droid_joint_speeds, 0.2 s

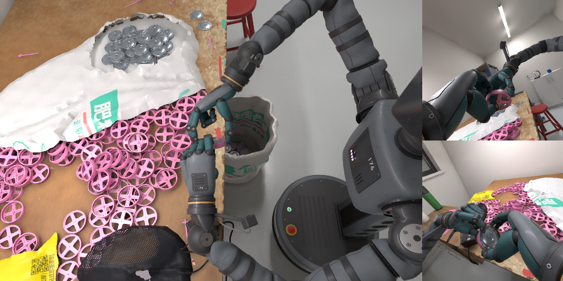R joints -37 133 45 108 138 -21 45, 477 -43 907, -7 76 -65, 100 9 0, 57, tips 16 9 124, 24 81 125, 6 81 125, -10 43 56, -22 42 50. L joints 59 27 -38 80 139 -54 -58, 481 -31 918, -4 -91 -42, -12 42 -90, 0, tips 18 -37 105, 19 -51 108, 6 -45 63, -10 -43 56, -22 -42 51. Torso joints 471. Camera 431 276 1511, 7 -46 -88, -100 -4 -6

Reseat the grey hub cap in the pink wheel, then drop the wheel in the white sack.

[-0.01, 0.01, 0.01, -0.01, 0.00, 0.00, 0.00, 0.56, 0.000, 0.000, 0.000, 0.000, 0.000, 0.000, 0.000, 0.000, 0.000, 0.000, 0.000, 0.000, 0.000, 0.000, 0.000, -0.23, -0.19, 0.21, 0.02, 0.12, 0.11, -0.24, 1.00, 0.000, 0.000, 0.000, 0.000, 0.000, 0.000, 0.000, 0.000, 0.000, 0.000, 0.000, 0.000, 0.000, 0.000, 0.000, 0.000]
